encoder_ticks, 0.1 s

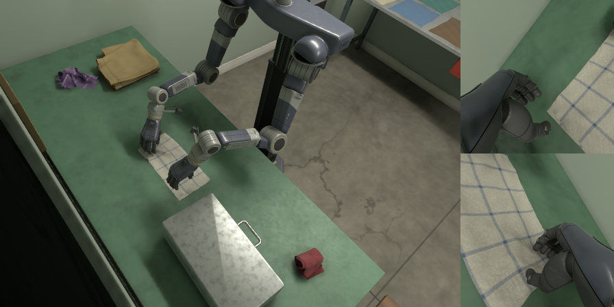R joints 3 27 -11 67 25 -63 -35, 577 -95 815, 0 0 -100, 78 62 0, 36, tips 16 26 123, 21 76 125, 4 79 125, -13 77 122, -28 79 109. L joints 20 41 -32 73 25 -76 -6, 611 168 913, -8 3 -100, -94 33 8, 45, tips 14 -17 124, 21 -77 125, 4 -77 125, -13 -77 122, -28 -79 110. Torso joints 636. Base. Camera 986 754 2041, -43 -41 -80, -77 63 10
2078,2359,1918,2815,2333,1336,1654,36,16,26,123,21,76,125,4,79,125,-13,77,122,-28,79,109,2272,2520,1679,2873,2337,1185,1975,45,14,-17,124,21,-77,125,4,-77,125,-13,-77,122,-28,-79,110,636,0,0,2048

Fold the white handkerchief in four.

2079,2358,1918,2821,2331,1330,1656,31,16,27,123,21,72,125,4,75,125,-13,72,122,-28,74,109,2272,2520,1679,2874,2336,1184,1975,45,15,-17,124,21,-77,125,4,-77,125,-13,-77,122,-28,-79,110,636,0,0,2048
